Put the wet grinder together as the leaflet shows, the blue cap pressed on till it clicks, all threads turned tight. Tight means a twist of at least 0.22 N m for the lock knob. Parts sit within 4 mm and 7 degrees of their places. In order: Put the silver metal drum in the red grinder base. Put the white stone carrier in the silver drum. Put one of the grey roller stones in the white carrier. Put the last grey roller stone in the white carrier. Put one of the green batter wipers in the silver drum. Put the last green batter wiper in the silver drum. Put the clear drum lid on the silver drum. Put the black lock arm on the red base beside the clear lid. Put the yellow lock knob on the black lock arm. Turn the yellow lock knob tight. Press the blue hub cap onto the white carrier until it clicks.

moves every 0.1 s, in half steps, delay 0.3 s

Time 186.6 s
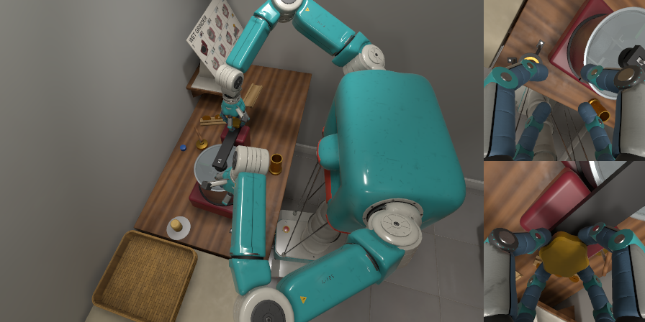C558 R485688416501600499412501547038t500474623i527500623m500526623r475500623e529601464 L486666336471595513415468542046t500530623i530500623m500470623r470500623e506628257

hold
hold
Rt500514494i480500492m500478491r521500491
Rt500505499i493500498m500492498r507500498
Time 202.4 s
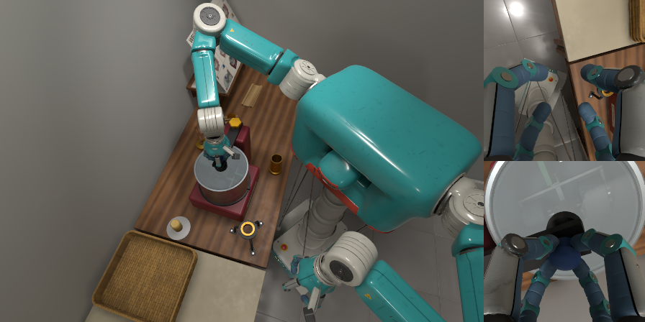C558 R472688377498600504400499492022t500484622i517500622m500519622r482500622e471606442 L529666274470595490410468471046t500530623i530500623m500470623r470500623e598628232

R502516501t500526482i466500475m499463472
R500520500
R501522503m499463471
R501522503t500527481i465500472m500462470r537500470
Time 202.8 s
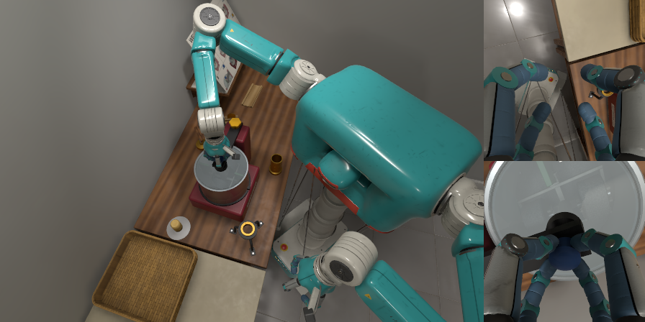C558 R472690377498600504400498492021t500484622i517500621m500519622r482500622e470607441 L529666274470595490410468471046t500530623i530500623m500470623r470500623e598628232

Ri464500471m500462469r538500469
Rt500528480i463500470m500461468r539500468
Rt500529479i463500469m500460467r539500467
R499520504
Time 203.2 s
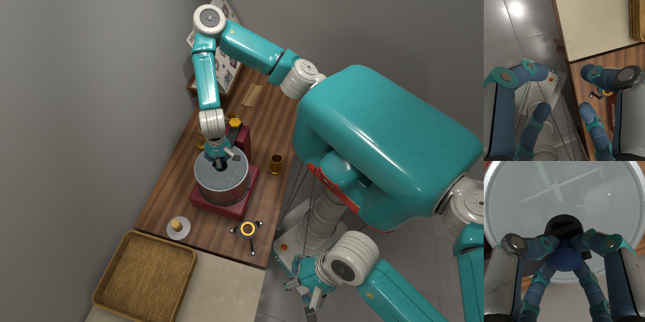C558 R472690377497600503400498492021t500484622i517500621m500518622r482500622e470607441 L530666274470595490410468471046t500530623i530500623m500470623r470500623e598628232

hold
R499512504
R499504504
R499496502
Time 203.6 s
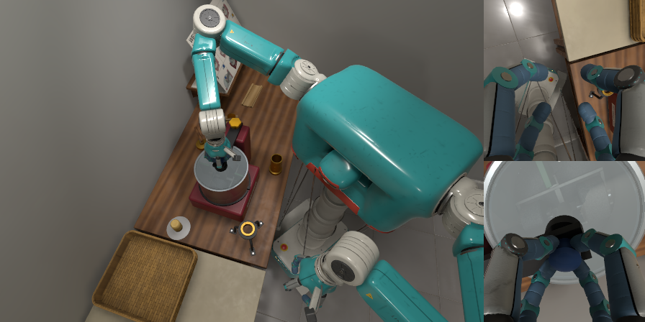C558 R472690377497600503400498492021t500484622i517500621m500518622r482500622e470607441 L530666274470595490410468471046t500530623i530500623m500470623r470500623e598628232

R501490503
hold
hold
Rt500523485i469500478m500467477r532500477
